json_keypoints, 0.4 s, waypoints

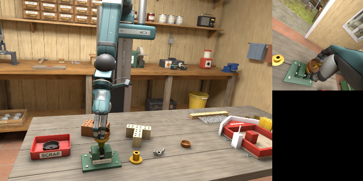R 677 -232 123, 0 0 -100, 93 -37 0, 50, tips 15 12 124, 21 78 125, 4 77 126. Base. Camera 1269 -359 445, -89 36 -28, 35 93 7
{"arm": {"points": [676.9, -232.1, 242.6, 644.0, -219.0, 122.7, 709.1, -245.1, 122.5], "thumb": [14.8, 12.3, 124.4], "index": [20.8, 77.6, 125.4], "middle": [4.1, 77.5, 125.6]}, "base": [0.0, 0.0, 0.000]}

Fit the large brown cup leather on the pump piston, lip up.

{"arm": {"points": [678.8, -220.6, 261.9, 636.1, -203.2, 141.9, 721.6, -237.3, 141.8], "thumb": [14.8, 2.4, 124.3], "index": [20.9, 89.7, 125.3], "middle": [4.0, 89.1, 125.6]}, "base": [0.1, 0.0, 0.000]}
